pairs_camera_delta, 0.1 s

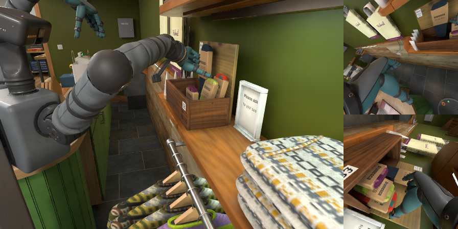R 115 -158 762, 85 36 37, -23 -38 90, 71, tips 15 -12 123, 16 106 124, 6 43 74, -9 40 66, -21 39 59. L -308 -304 770, 1 92 38, -52 33 -79, 96, tips 15 12 123, 21 -106 124, 4 -106 125, -13 -107 122, -28 -104 102. Camera 348, -1 -92 -38

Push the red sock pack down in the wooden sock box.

R: position x=+30 y=-5 z=-4 rotation rx=-1.1 ry=-1.9 rz=+3.9 thumb thumb_x=+1 thumb_y=+0 thumb_z=+1 index index_x=+0 index_y=+0 index_z=+0 middle middle_x=+0 middle_y=+0 middle_z=+0 ring ring_x=+0 ring_y=+0 ring_z=+0 little little_x=+0 little_y=+0 little_z=+0 | L: position x=+2 y=+0 z=+0 rotation rx=+0.0 ry=+0.0 rz=+0.0
